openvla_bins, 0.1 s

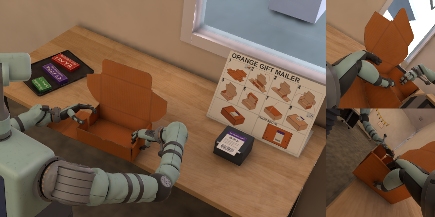R -95 146 1799, -35 59 73, -80 -59 9, 18, tips 13 28 103, 18 57 106, 3 59 105. L -298 33 1844, 84 41 -35, -54 61 -57, 61, tips 17 -4 105, 18 -77 105, 6 -78 105. Base. Camera 1323, 6 -76 -65

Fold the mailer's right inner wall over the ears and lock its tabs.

128 128 128 130 125 131 9 128 129 127 128 127 128 128 128 128 128 128 128 128 128 128 201 128 128 128 128 128 128 128 128 128 128 128 128
